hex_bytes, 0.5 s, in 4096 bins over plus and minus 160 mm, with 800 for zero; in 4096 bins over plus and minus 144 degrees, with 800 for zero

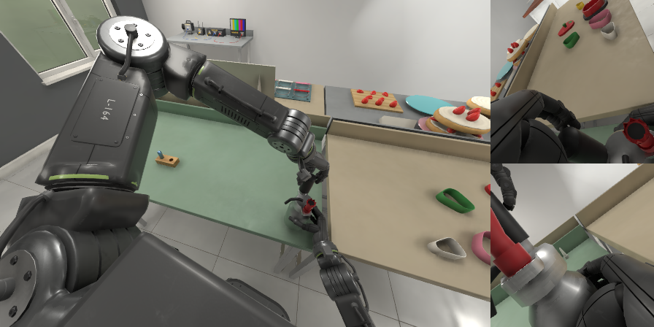R 179 514 245, -67 20 71, 73 0 69, 66, tips 13 0 104, 18 78 105, 4 79 105, -10 80 102, -22 77 91. L 180 380 274, -2 100 -1, -97 -2 -25, 37, tips 13 -14 105, 20 -64 106, 5 -64 105, -8 -34 50, -18 -34 46. Base. Head 27 48. Camera 1395, 0 75 67, 100 0 0

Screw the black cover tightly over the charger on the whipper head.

7FF8038018008008005D28008008008008008008008008008008008008008008007F67F87FF8018064788758008008008008008008008008008017FB8217FC80381A800800800800800
